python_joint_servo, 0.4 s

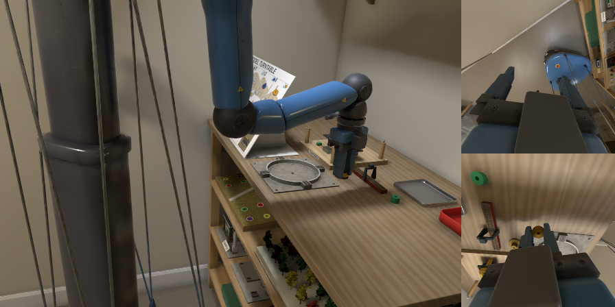R joints 46 -2 108 0 -105 76, 313 -462 928, 0 0 -100, -84 54 0, 24. L joints 38 -3 116 0 -114 -38, 337 416 974, 0 0 -100, 0 -100 0, 94. Torso joints 802. Base. Camera -678 -551 1367, 85 36 -39, 40 -92 4
right.servo_j([0.809, -0.037, 1.877, -0.005, -1.841, 1.332])
right.gripper.move(0.024)
left.servo_j([0.660, -0.044, 2.033, -0.002, -1.987, -0.662])
left.gripper.move(0.094)
torso.move(0.802)
base.move(0.000, 0.000, 0.000)

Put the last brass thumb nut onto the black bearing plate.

right.servo_j([0.652, 0.092, 1.855, 0.001, -1.947, 1.052])
right.gripper.move(0.000)
